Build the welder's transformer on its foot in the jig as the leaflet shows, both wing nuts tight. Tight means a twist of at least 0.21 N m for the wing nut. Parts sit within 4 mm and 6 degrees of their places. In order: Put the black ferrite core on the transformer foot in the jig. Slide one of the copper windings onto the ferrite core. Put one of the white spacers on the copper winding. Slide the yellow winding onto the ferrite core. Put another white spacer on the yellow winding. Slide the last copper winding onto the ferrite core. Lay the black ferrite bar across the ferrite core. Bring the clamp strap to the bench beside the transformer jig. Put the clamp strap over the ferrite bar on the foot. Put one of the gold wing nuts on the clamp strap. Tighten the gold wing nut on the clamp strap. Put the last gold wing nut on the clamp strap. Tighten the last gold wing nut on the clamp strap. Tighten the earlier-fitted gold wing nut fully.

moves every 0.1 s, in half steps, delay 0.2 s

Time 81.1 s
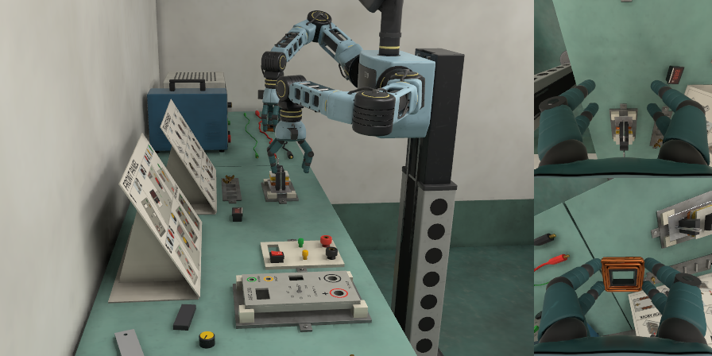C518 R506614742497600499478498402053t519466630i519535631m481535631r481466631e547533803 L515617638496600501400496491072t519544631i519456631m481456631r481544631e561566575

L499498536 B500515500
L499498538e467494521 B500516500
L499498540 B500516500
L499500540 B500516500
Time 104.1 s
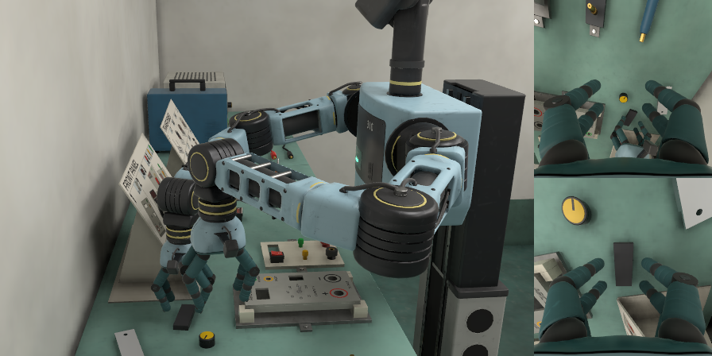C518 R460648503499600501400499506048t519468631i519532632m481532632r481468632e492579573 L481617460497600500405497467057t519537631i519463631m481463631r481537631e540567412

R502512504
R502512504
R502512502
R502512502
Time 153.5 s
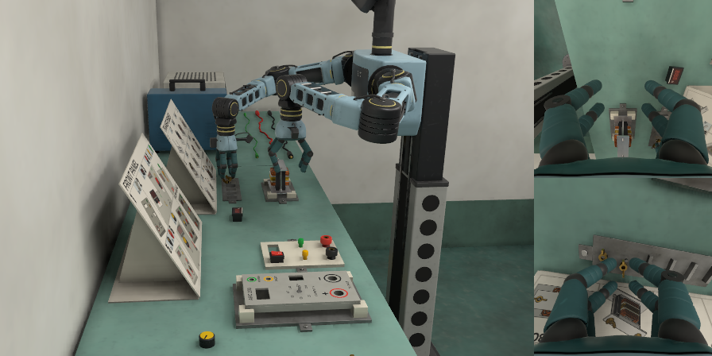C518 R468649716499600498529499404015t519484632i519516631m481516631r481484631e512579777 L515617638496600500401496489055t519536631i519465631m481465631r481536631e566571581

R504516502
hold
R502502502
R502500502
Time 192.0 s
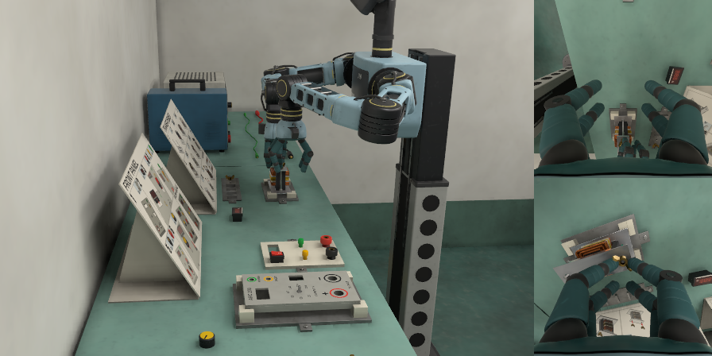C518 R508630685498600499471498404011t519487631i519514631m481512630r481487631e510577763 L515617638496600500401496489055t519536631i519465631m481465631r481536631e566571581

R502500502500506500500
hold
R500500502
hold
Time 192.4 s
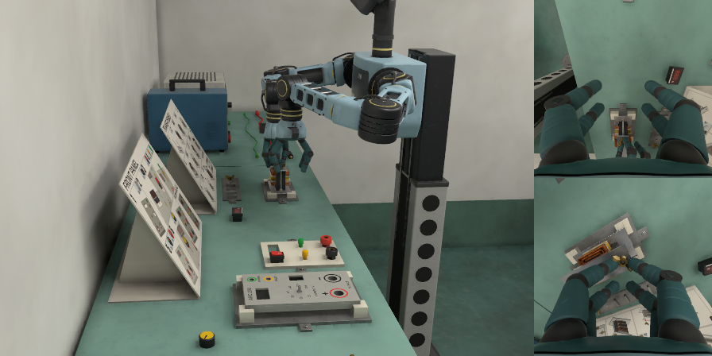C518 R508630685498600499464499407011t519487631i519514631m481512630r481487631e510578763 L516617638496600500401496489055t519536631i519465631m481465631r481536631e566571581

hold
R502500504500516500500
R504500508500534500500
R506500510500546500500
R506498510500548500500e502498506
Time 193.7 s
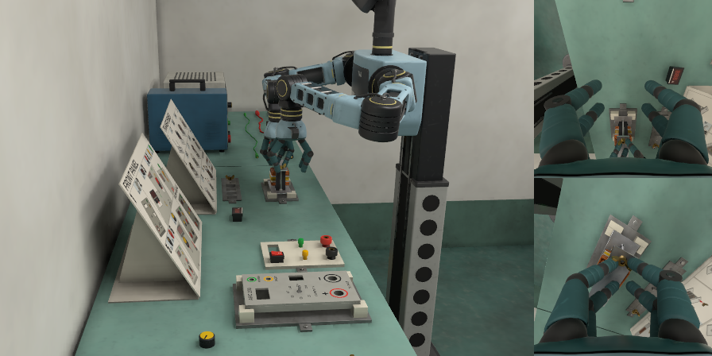C518 R509630687498600501416499446011t519486631i519514631m481512630r481487631e510579765 L516617638496600500401497489055t519536631i519465631m481465631r481536631e566570581

R508500506500548502500
R510500504500548500500
R510500504500548500500e500502502
R510500502500550500500
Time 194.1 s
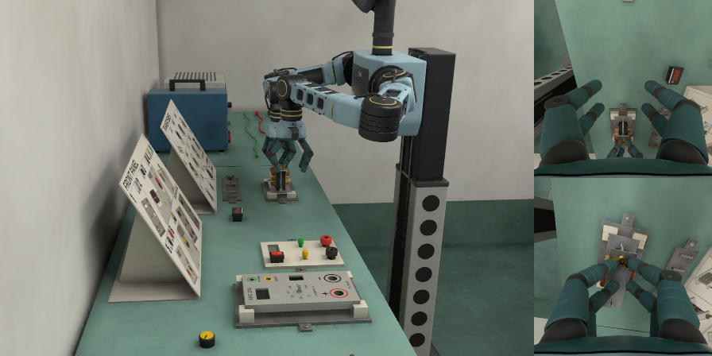C518 R510630688498600501404498473011t519486631i519514631m481512630r481487631e511581766 L516617638496600500401496489055t519536631i519465631m481465631r481536631e566570581

R510500502500550500500
R510498502498550500500
R510500502498550500500
R510500500500548500500
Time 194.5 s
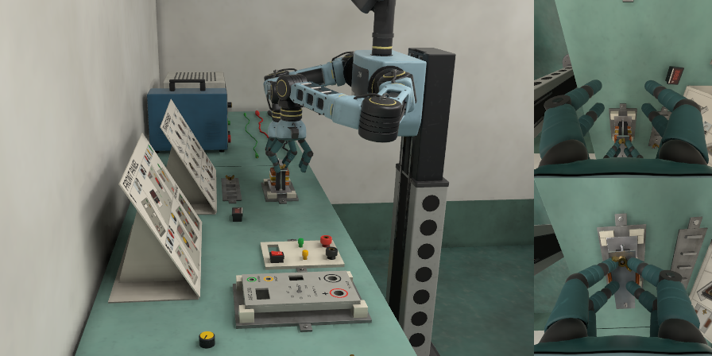C518 R511630688499600502400499502011t518486631i519514631m481512630r481487631e511581766 L515617638496600500401496489055t519536631i519465631m481465631r481536631e566570581

R508500500500548500500
R508498500500548500500
R508498498500550500500
R508500498500550500500e500502494
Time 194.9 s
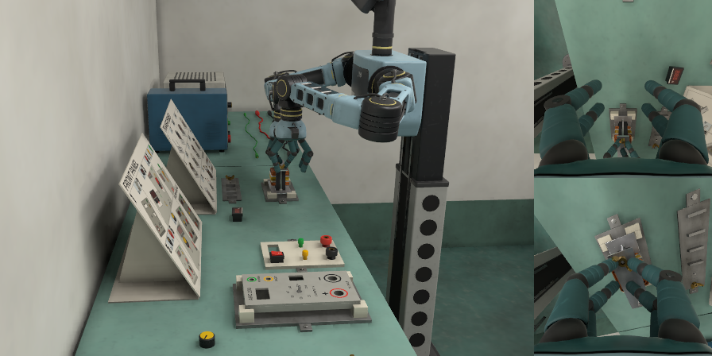C518 R512630688499600502405499530011t518486631i519514631m481512630r481487631e511583765 L515617638496600500401496489055t519536631i519465631m481465631r481536631e566570581

R508500498500550500500
R508500498500550500500t500501499i500499499
R508500496500550500500
R508500496500548500500
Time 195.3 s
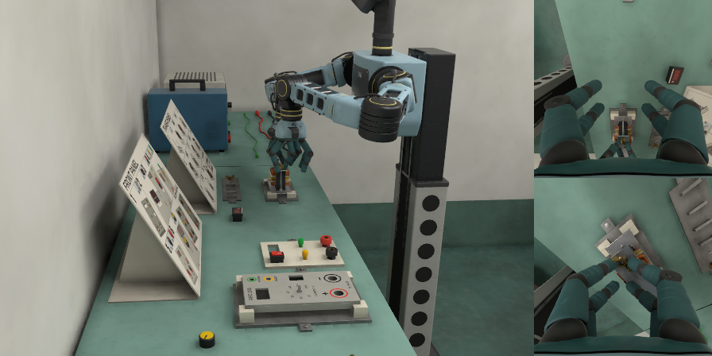C518 R513630688500600502418499557011t518486632i519514631m481512630r481487631e511584765 L516617638496600500401496489055t519536631i519465631m481465631r481536631e566570581

R506500496500548500500t500503499i500497499m500498500r500502499
R506500496500548500500t500504499i500495498m500496499r500504498
R506498494500550500500i499494498r500504498
R506498496500546500500t501504499
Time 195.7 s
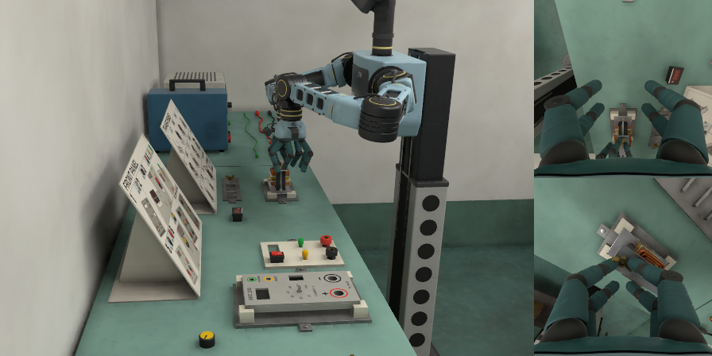C518 R514630687501600502438499578011t518486631i519514631m481511630r481488631e512586763 L515617638496600500401496489055t519536631i519465631m481465631r481536631e566570581

R504498498500534500500i499496499
Ri499496499
Rt500503499i499497499m500501500
Rt500502499i499498499r500499500
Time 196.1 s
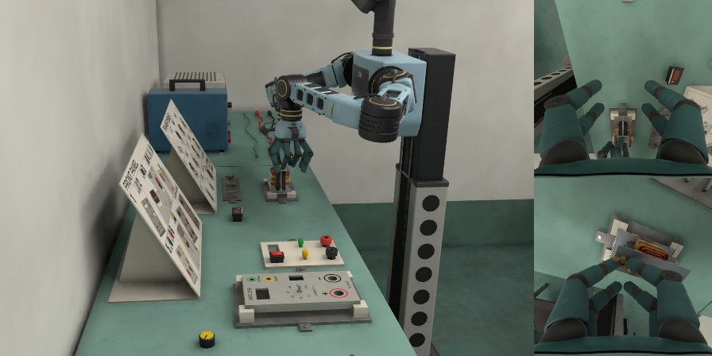C518 R514630687501600502459499591009t519487631i519512631m481508630r481491629e512587762 L515617638496600500401496489055t519536631i519465631m481465631r481536631e566570581

Ri499499500m500502501r500498501
Rt500502500i499499500m500502501
Ri499498499m500501500
Rt500503499i499497499
Rt500502499i499498499
Ri499499499m500501500r500499500
Ri499499500m500501501
Ri499499500
R502500502i499498499
Ri499498499m500499500r500501500
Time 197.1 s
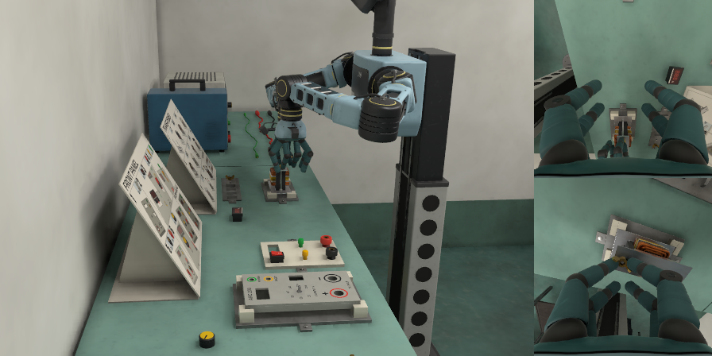C518 R514630687501600502460499592010t518487631i519513630m481510631r481489630e512587762 L515617638496600500401496489055t519536631i519465631m481465631r481536631e566570581

Ri499498499
Ri499499499r500500501
Ri499499500
Ri499499500m500501500r500499500
Ri499499500
Rt500501500
Rt500499500i500500499m500499500
Rt500498500i500502500m500502500r500498501
Rt500496500i500505500m500504500r500496501
Rt500489500i500511500m500512500r500489500
Rt500488500i500511500m500514500r500487500
Rt500492500
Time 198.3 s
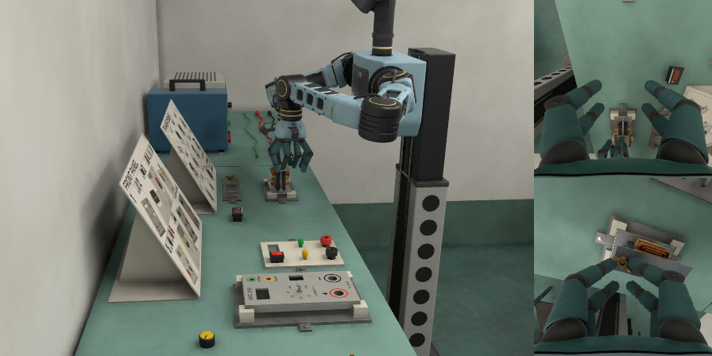C518 R514630687501600502460499592020t518481631i519518631m481515631r481484631e512587762 L515617638496600500401496489055t519536631i519465631m481465631r481536631e566570581

hold
hold
hold
R496500502498492502500
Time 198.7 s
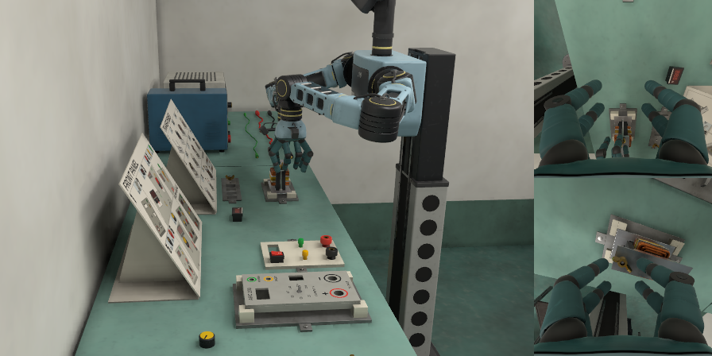C518 R514630687501600502460499592036t518474631i519526631m481526631r481474631e512587762 L515617638496600500401496489055t519536631i519465631m481465631r481536631e566570581

R488500500498476502500
R480500495500464500500
R478498491500456500500
R482498491500438500500e494480492
R490498496500412502500
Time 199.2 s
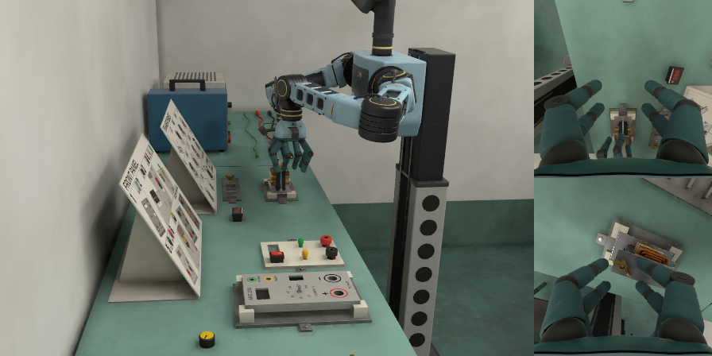C518 R512630685501600502444499583036t518474631i519526631m481526631r481474631e512586761 L515617638496600500401496489055t519536631i519465631m481465631r481536631e566570581

R496498500500388502500
R500498502500374500500
R502500502500368500500
R502500502500368500500
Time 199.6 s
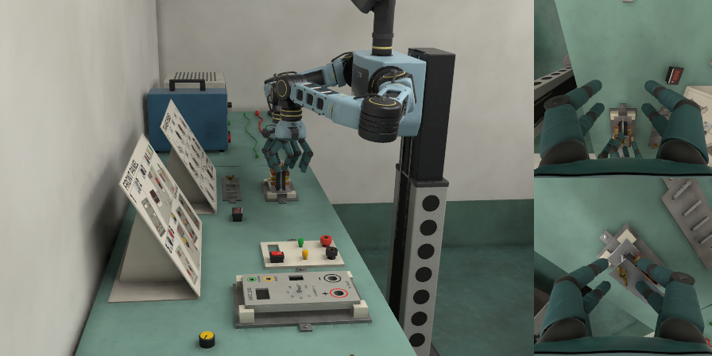C518 R510630684499600502411498547036t518474631i519526631m481526631r481474631e511582761 L515617638496600500401496489055t519536631i519465631m481465631r481536631e566570581

R502500502500368500500e496480504
R502498502500368500500
R502498502500368500500
R502498502500368500500
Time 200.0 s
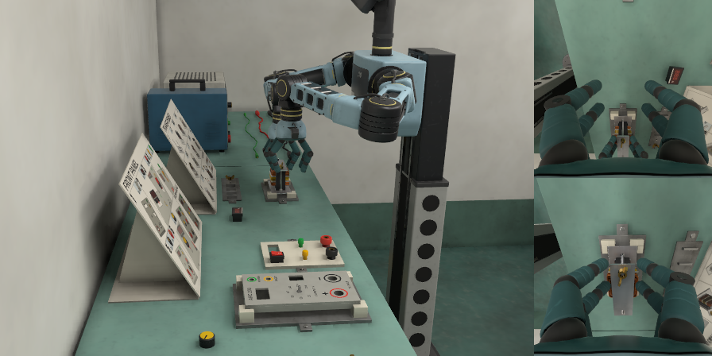C518 R511630683498600501405498470036t518474631i519526631m481526631r481474631e510579761 L515617638496600500401496489055t519536631i519465631m481465631r481536631e566570581

R500498502500368500500
R500498502500368500500
R502500502500368500500
R502500504500368500500e496484500
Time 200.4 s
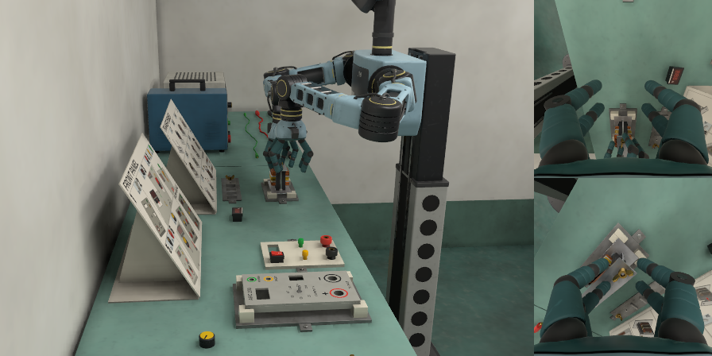C518 R512630684498600499463498407036t518474631i519526631m481526631r481474631e510578761 L515617638496600500401496489055t519536631i519465631m481465631r481536631e566570581

R498500502500382500500
R488498496500410500500
R482498491500434500500
R480498487500448502500
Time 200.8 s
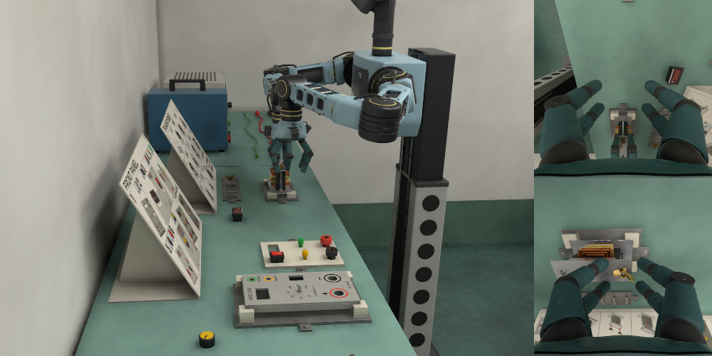C518 R512630684499600498531498405036t518474631i519526631m481526631r481474631e509575761 L515617638496600500401496489055t519536631i519465631m481465631r481536631e566571581

R484500489500460502500
hold
R498500498500490500500
hold
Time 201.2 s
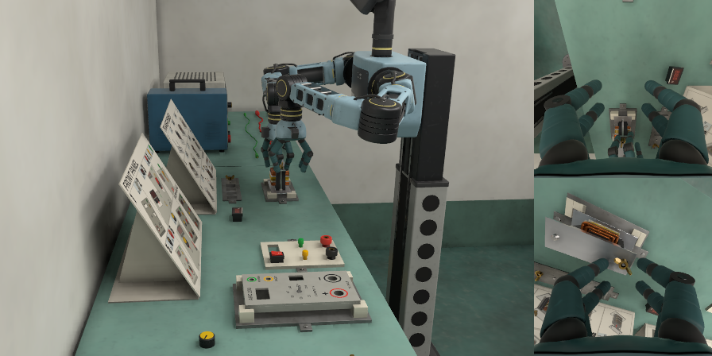C518 R509630683499600498553499416036t518474631i519526631m481526631r481474631e509575759 L515617638496600500401496489055t519536631i519465631m481465631r481536631e566571581

R502498502
hold
Rt500506500i500495501m500495501r500506500
Rt500512500i500489501m500489501r500512500
Rt500512500i500489500m500489500r500512500
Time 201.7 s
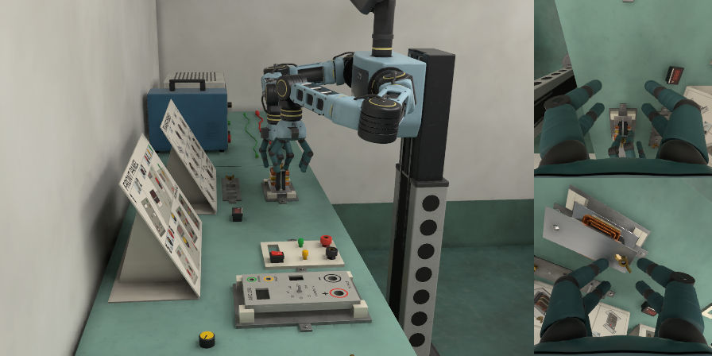C518 R509630682499600498556499417031t518477631i519524631m481524631r481476631e509575759 L515617638496600500401496489055t519536631i519465631m481465631r481536631e566571581

R504498502t500503499i500496499m500496499r500504499
R504498502500502500500t500506498i500491497m500490497r500509497
R502500504500516500500t500503499i500497499m500497499r500503499
R500500506500532500500t500506499i500492498m500492498r500508498
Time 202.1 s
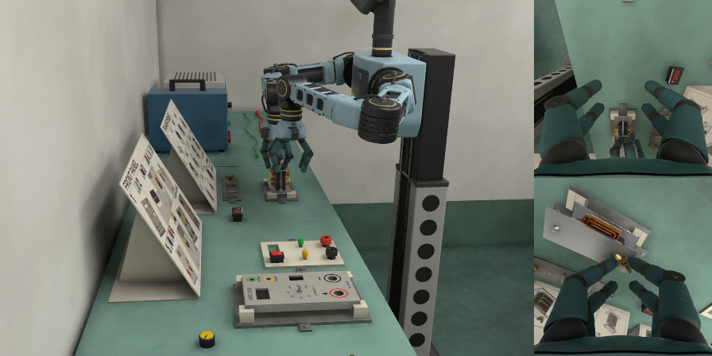C518 R509630682499600498555499417014t518485630i519515630m481516630r481485630e509575759 L515617638496600500401496489055t519536631i519465631m481465631r481536631e566571581

R498500508500544500500t500508497i500488496m500489496r500511496
R498500510500548500500t500509497i500487495m500488495r500512495
R500500510500548500500t500509497i500487495m500491496
R500500510500548500500t500507498i500489496m500494498r500505498
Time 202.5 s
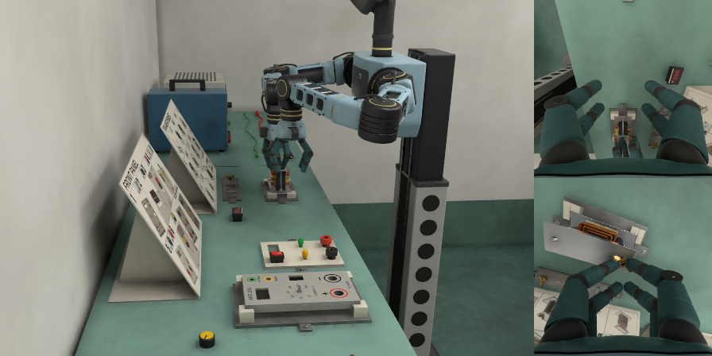C518 R509630683499600498536499407006t518489630i519512630m481507628r481494628e509575760 L516617638496600500401496489055t519536631i519465631m481465631r481536631e566571581

R500500510498548500500t500505499i500490497m500496499r500504499e500498508
R500500510498550502500t500502499i500495498m500500501r500500501
R502500510500550502500i500494498
R502500510500550500500t501502499i500496498m500502500r500498500
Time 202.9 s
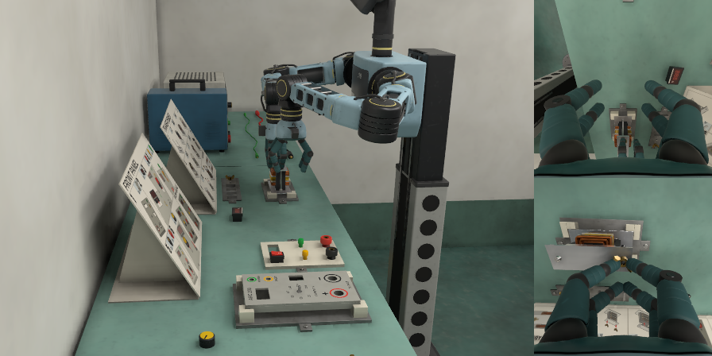C518 R508630684498600498504498400007t518489630i519512630m481507629r481493629e509575761 L515617638496600500401496489055t519536631i519465631m481465631r481536631e566571581

R502500510500548500500t501501500i500498499m500503501r500497501
R502500510500548500500m500503501r500497501
R504500510500548500500t500501500
R504500510500548500500i500497499m500501500r500499500
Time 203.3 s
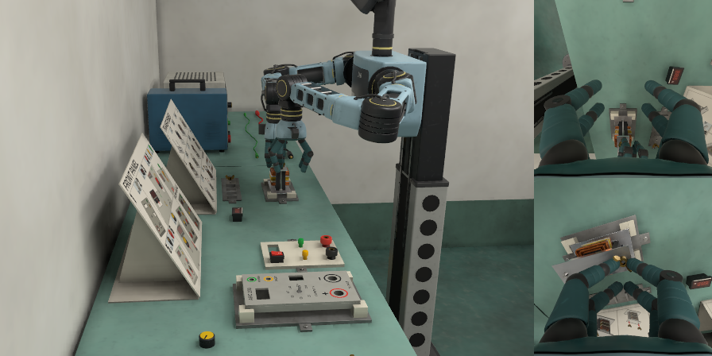C518 R508630685498600499479499402008t519488630i519513630m481510630r481491629e510576762 L515617638496600500401496489055t519536631i519465631m481465631r481536631e566571581

R504500510500548500500
R506500510500548500500
R506500510500550500500
R506500508500550500500m500499500
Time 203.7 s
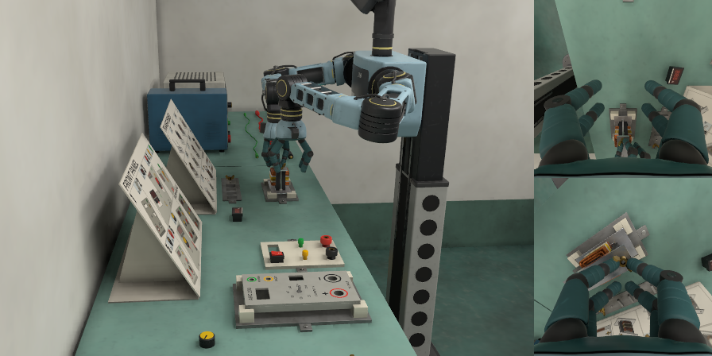C518 R508630686498600500449499414009t518488631i519513630m481510630r481490629e510577764 L516617638496600500401496489055t519536631i519465631m481465631r481536631e566571581

R506500508500548500500
R506500508498548500500e500500506
R508500508498548500500t500502499r500501500
R508500508500548500500
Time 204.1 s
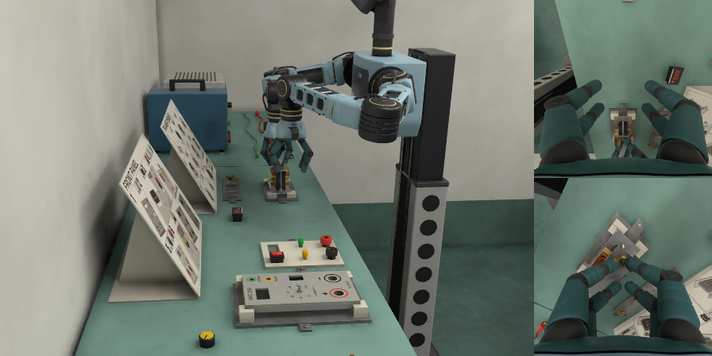C518 R509630687498600500426499433009t518488631i519513630m481510630r481490629e510578765 L516617638496600500401496489055t519536631i519465631m481465631r481536631e566571581

R508500508500548500500
R508500508500550500500
R508500506500550500500
R508500506500548500500
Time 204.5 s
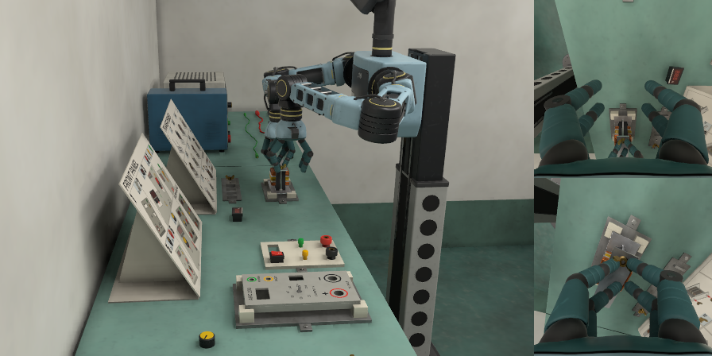C518 R510630688498600500411499454008t518488630i519513630m481510630r481491629e510579766 L515617638496600500401496489055t519536631i519465631m481465631r481536631e566571581

R510500506500548500500
R510500504500548500500
R510500504500548500500i500496499
R510500504500548500500t500503499m500499499
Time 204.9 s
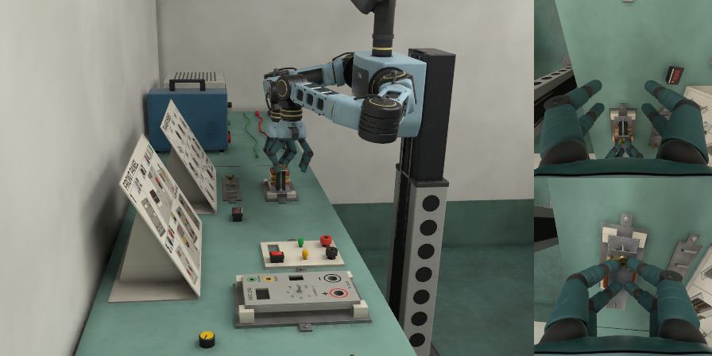C518 R510630688499600501402499481008t518488630i519513630m481510630r481491629e510580766 L515617638496600500401496489055t519536631i519465631m481465631r481536631e566571581

R510500502500548500500
R510500502500550500500r500501500
R510500502500550500500
R510500500500548500500e500502496
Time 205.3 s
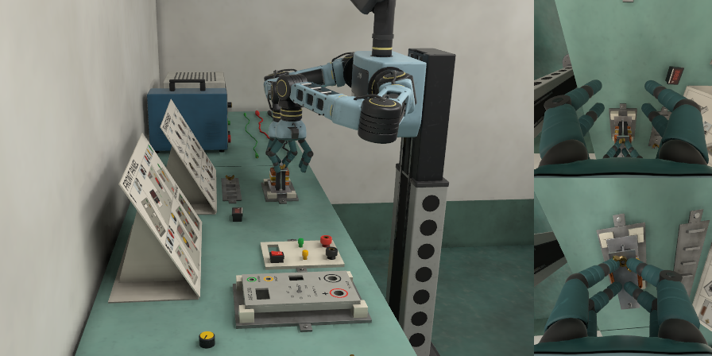C518 R511630688499600501401499514008t518488630i519512630m481508629r481491629e511582766 L515617638496600500401496489055t519536631i519465631m481465631r481536631e566571581

R510500500500548500500
R510500500500548500500
R510500500500548500500t500502500i500497499m500501501r500499500
R508500498500548500500
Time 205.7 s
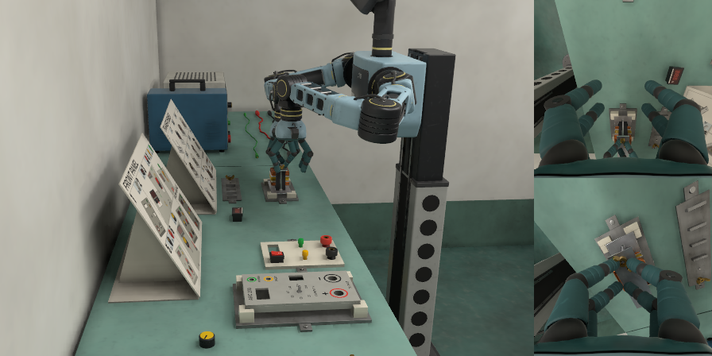C518 R512630688499600501408499538008t518488630i519512630m481508629r481492629e511582765 L515617638496600500401496489055t519536631i519465631m481465631r481536631e566571581

R508500498500548500500
R508500498500550500500m500501500r500499500
R508500498500550500500t500501500i500498500m500502501r500498501
R508500496500548500500i500499500m500503501r500497501
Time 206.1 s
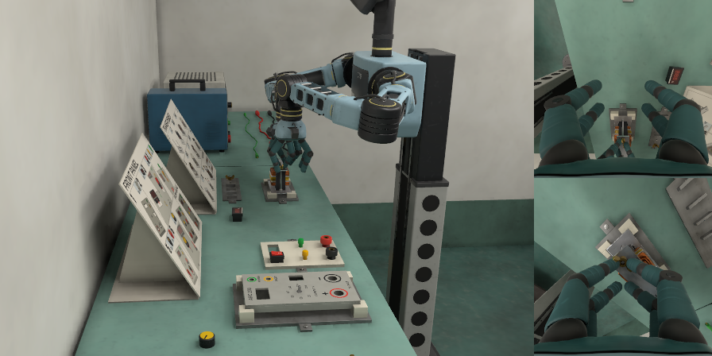C518 R513630688500600502425499566008t518488631i519512630m481510630r481491629e511584765 L516617638496600500401496489055t519536631i519465631m481465631r481536631e566571581

R508502496500548500500
R508502496500548500500t501500500i500500499r500498501
R506500496500548500500m500502501r500498501e502502492
R506500496500546500500m500502500
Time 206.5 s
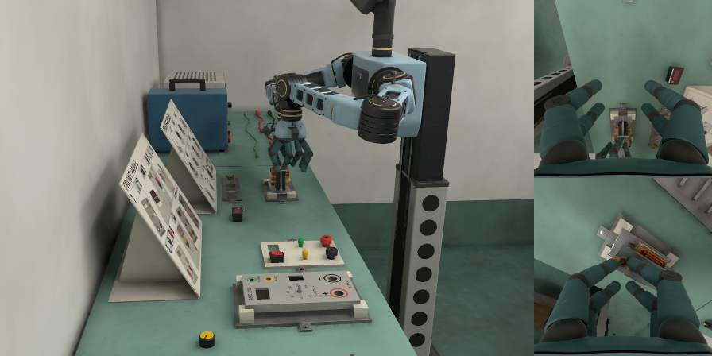C518 R514630687501600501444499583009t518488631i519513631m481512630r481488630e512586763 L515617638496600500401496489055t519536631i519465631m481465631r481536631e566571581

R504500498500532500500m500501500r500499500
R504500500500518500500t500501499i500499500m500499499r500501499
Rt500502499i500497500m500498499r500502499
Rt500503499i500496499m500497499r500503499
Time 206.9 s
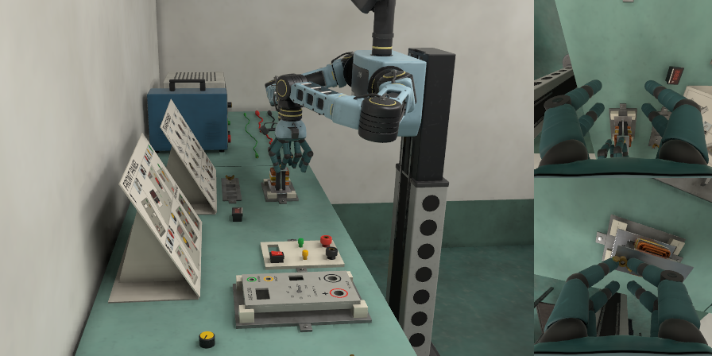C518 R515630687501600501463499593010t519487631i519513630m481513630r481488630e512586762 L515617638496600500401497489055t519536631i519465631m481465631r481536631e566570581

hold
hold
Rt500501500i500499500
Rt500499500i500501500m500501500r500499500
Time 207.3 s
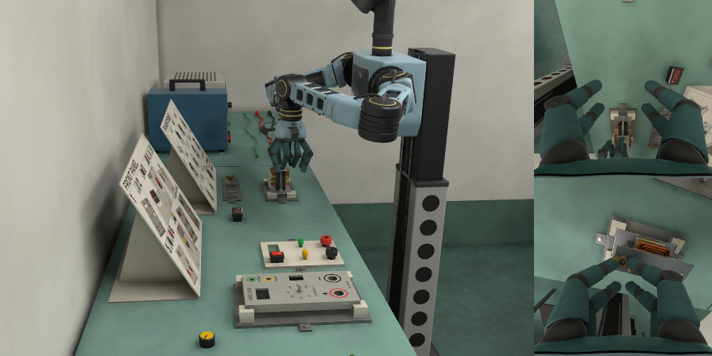C518 R515630687501600501463499593010t519487631i519513630m481511630r481490630e512586762 L515617638496600500401496489055t519536631i519465631m481465631r481536631e566570581

Rt500498500i500502500m500504500r500496500
Rt500496500i500504500m500506500r500494500
Rt500489500i500511500m500512501r500488501
Rt500488500i500515500m500512501r500487501
Ri500510500
Ri500504500
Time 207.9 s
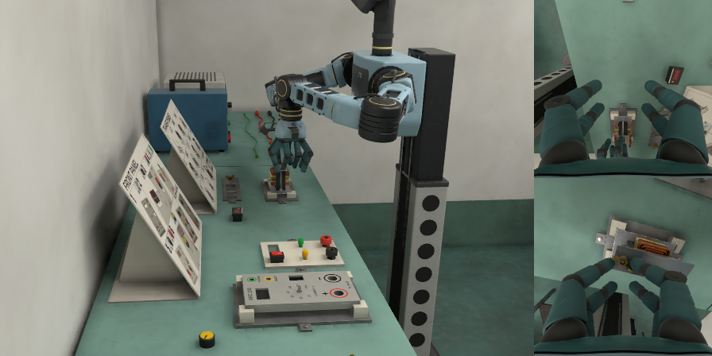C518 R515630687501600501463499593033t519476631i519525631m481522630r481478631e512586762 L515617638496600500401496489055t519536631i519465631m481465631r481536631e566570581

Rm500503500
hold
R496500502500492500500r500499500
R488500500500476500500
R480500495500464500500
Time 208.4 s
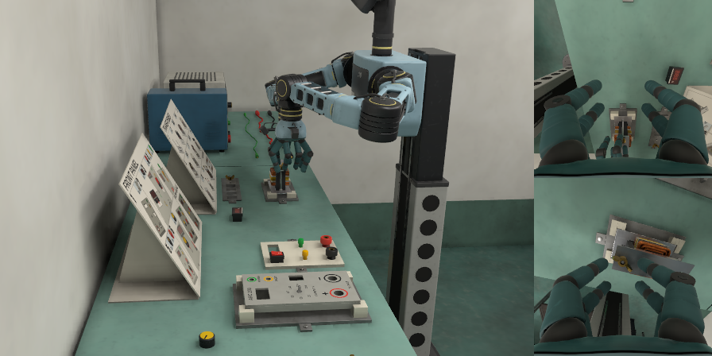C518 R515630687501600502462499593037t519473631i519527631m481526631r481474631e512586762 L515617638496600500401496489055t519536631i519465631m481465631r481536631e566570581

R478498493500456500500
R482498493500438500500
R490498496498412502500
R496500500498388502500
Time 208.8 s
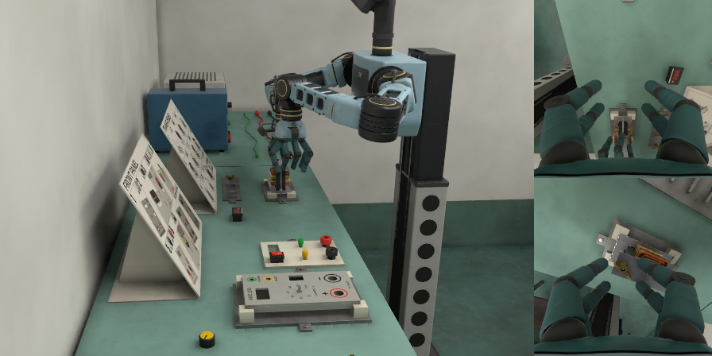C518 R511630685501600502444499583037t519473631i519527631m481526631r481474631e511584761 L515617638496600500401496489055t519536631i519465631m481465631r481536631e566570581

R500500502500374502500e494478502
R502500502500368500500
R502498502500368500500
R502498502500368500500
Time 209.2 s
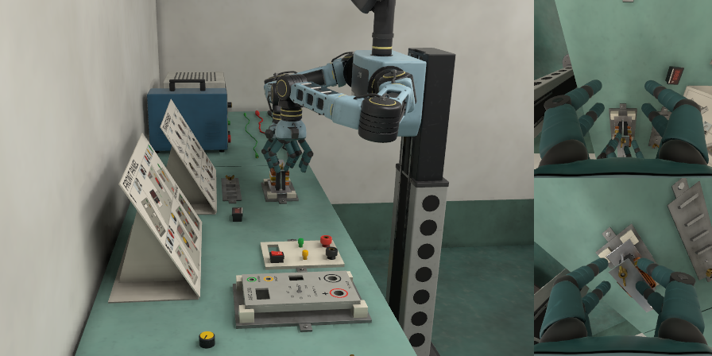C518 R511630684499600502403498522037t519473631i519527631m481526631r481474631e511581761 L515617638496600500401496489055t519536631i519465631m481465631r481536631e566571581

R500498502500368500500
R500498502500368500500
R502498502500368500500e496482500
R502498502500368500500
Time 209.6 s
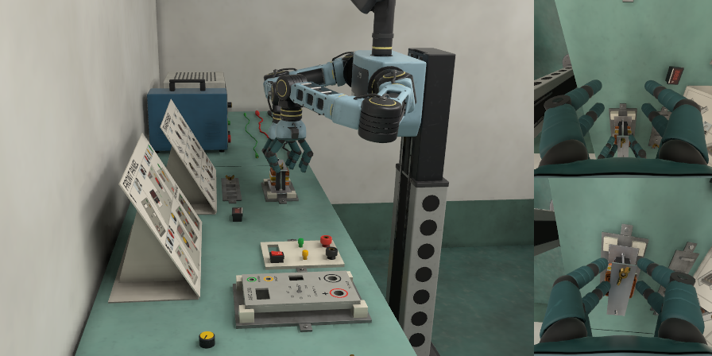C518 R512630683498600501411498455037t519473631i519527631m481526631r481474631e510579761 L515617638496600500401496489055t519536631i519465631m481465631r481536631e566571581

R502498502500368500500
R502500502500368500500
R502500502500368500500
R498500500500382500500e498486498
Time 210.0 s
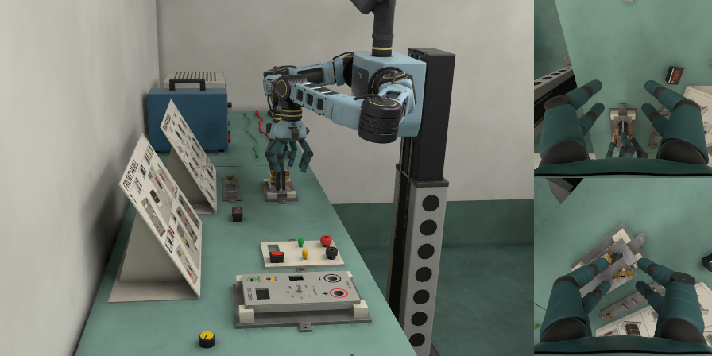C518 R513630684498600499469498405037t519473631i519527631m481526631r481474631e510577762 L515617638496600500401496489055t519536631i519465631m481465631r481536631e566571581

R490498496500410500500
R484498491500434502500
R480498487500448502500
R484500489500460500500
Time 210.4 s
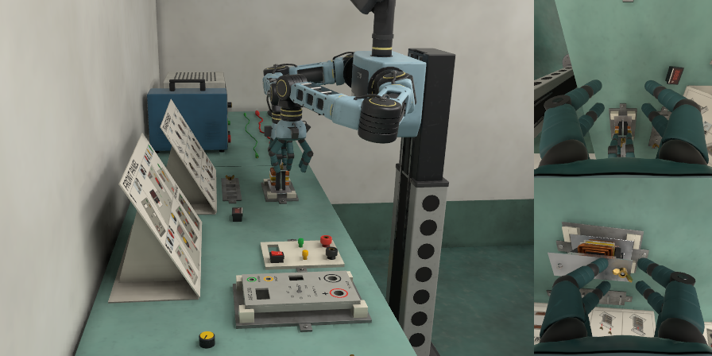C518 R512630684499600498532498405037t519473631i519527631m481526631r481474631e509575761 L515617638496600500401496489055t519536631i519465631m481465631r481536631e566571581

R492500494500476500500
hold
hold
hold
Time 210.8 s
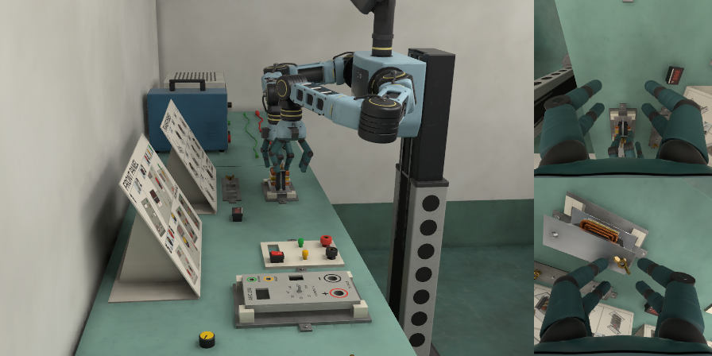C518 R509630682499600498552499415037t519473631i519527631m481526631r481474631e509574759 L515617638496600500401496489055t519536631i519465631m481465631r481536631e566571581

Rt500506500i500495500m500495500r500505500
R500498502t500512500i500489500m500489500r500511500
Rt500512500i500489500m500489500r500511500
Rt500505500
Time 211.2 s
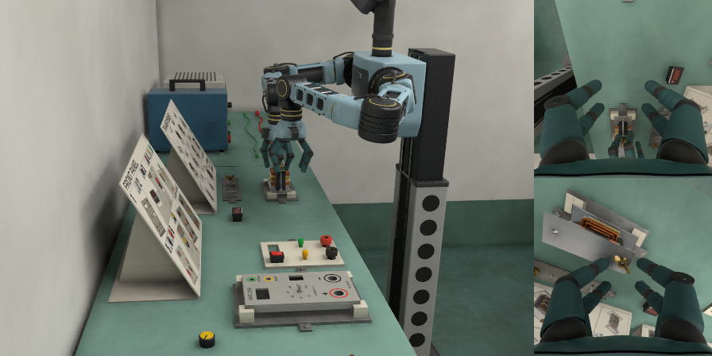C518 R509630682499600498553499415023t519481631i519520631m481520631r481480631e509574759 L515617638496600500401496489055t519536631i519465631m481465631r481536631e566571581

Rt500505498i500492498m500492498r500508498
Rt500503500i500497500m500497500r500504500
Rt500506498i500493497m500493497r500508497
Rt500512495i500483492m500483492r500517492
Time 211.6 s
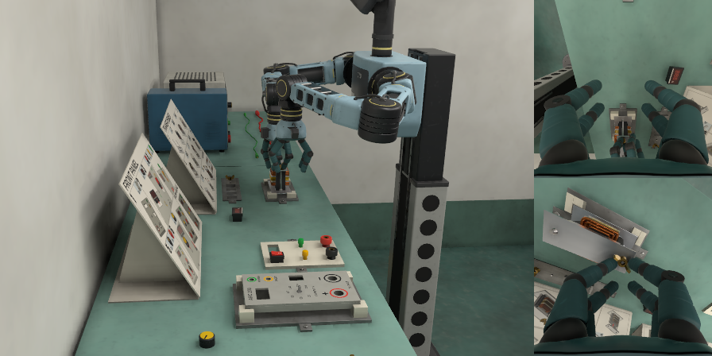C518 R509630682499600498553499415010t519487630i519513630m481513630r481488630e509574759 L515617638496600500401496489055t519536631i519465631m481465631r481536631e566571581

R502500502t500517491i500475486m500475486r500524486
Rt500512495i500483492m500486493r500514493
R502502502500502500500t500507497i500488494m500489494r500512494
R502502504500512500500
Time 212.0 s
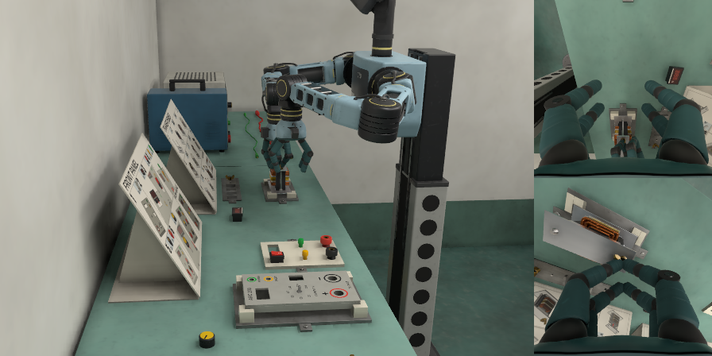C518 R509630682499600498553499415000t519493628i519506627m481505627r481495627e509574759 L516617638496600500401496489055t519536631i519465631m481465631r481536631e566571581

R500502506500524500500t500506498i500489495m500490495r500510495
R500502508500532500500t500505498i500491496m500491496
R500502508500534500500t500504498i500492496m500492496r500508496
R500502508500534500500i500493497m500493497r500507497
